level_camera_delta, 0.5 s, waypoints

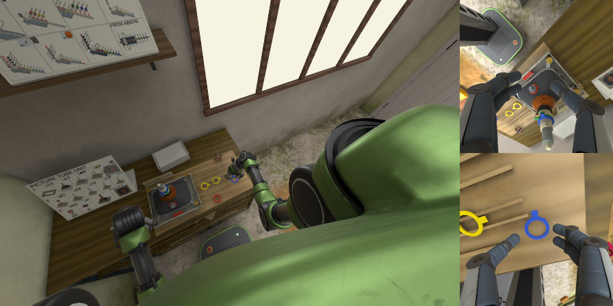R 32 964 403, 0 100 0, 97 0 26, 53, tips 0 -36 145, 12 34 147, -12 34 147. L -381 747 100, 0 100 0, -92 0 40, 46, tips 0 31 145, 12 -31 147, -12 -31 146. Base. Camera 1820, 0 85 52, 100 0 0

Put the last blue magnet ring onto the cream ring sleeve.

R500506499500500500493t500505500i500495500m500495500 L500500500500500500501t500500500i500500500m500499500 B500500500
